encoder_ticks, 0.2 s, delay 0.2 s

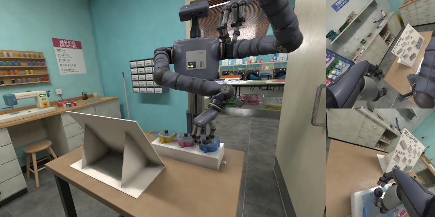R joints 68 -5 -96 64 45 -104 135, 541 22 116, 0 0 -100, 47 -88 1, 36, tips 15 21 125, 23 73 126, 7 73 126, -10 41 64, -22 40 58. L joints 85 30 -47 89 80 -94 5, 571 102 502, 0 0 -100, -65 76 0, 25, tips 15 -27 124, 24 -67 125, 6 -66 125, -10 -40 66, -21 -39 59. Torso joints 870. Base. Camera 1137 -21 415, -95 -20 -25, -19 98 -7
2820,1986,954,2779,2562,865,3581,36,15,21,125,23,73,126,7,73,126,-10,41,64,-22,40,58,3016,2386,1512,3064,2959,984,2103,25,15,-27,124,24,-67,125,6,-66,125,-10,-40,66,-21,-39,59,870,0,0,2048

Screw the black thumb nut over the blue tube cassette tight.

2826,2024,963,2771,2553,892,3544,28,15,21,125,23,72,125,7,73,126,-10,40,65,-21,40,59,3018,2382,1510,3063,2957,983,2105,25,15,-26,125,24,-67,125,6,-66,125,-10,-41,65,-21,-39,59,870,0,0,2048
